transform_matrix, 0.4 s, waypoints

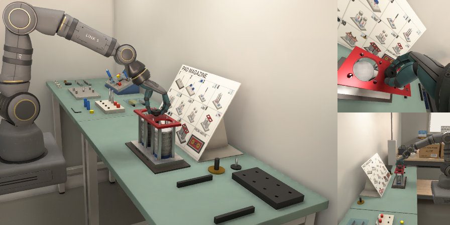R 482 -94 1013, -1 1 -100, 93 -37 -1, 28, tips 12 18 104, 21 59 105, 5 60 105. Base. Camera 8 -1090 1340, 44 85 -29, 89 -46 3
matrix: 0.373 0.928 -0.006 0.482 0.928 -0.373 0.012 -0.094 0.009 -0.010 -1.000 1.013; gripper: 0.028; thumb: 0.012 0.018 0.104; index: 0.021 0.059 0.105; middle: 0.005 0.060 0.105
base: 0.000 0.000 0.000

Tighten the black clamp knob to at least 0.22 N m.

matrix: 0.944 0.331 0.007 0.483 0.331 -0.944 -0.004 -0.096 0.005 0.006 -1.000 1.014; gripper: 0.013; thumb: 0.013 0.027 0.103; index: 0.019 0.052 0.104; middle: 0.005 0.053 0.103
